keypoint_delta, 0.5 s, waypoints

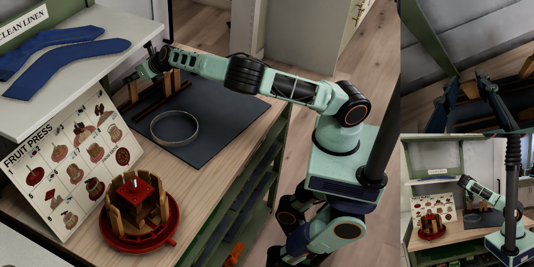R -254 966 1341, -58 64 50, 65 0 76, 39. Base. Camera 1108, 0 68 73, 100 0 0

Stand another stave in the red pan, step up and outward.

R501501500524498529473498470 B500500500
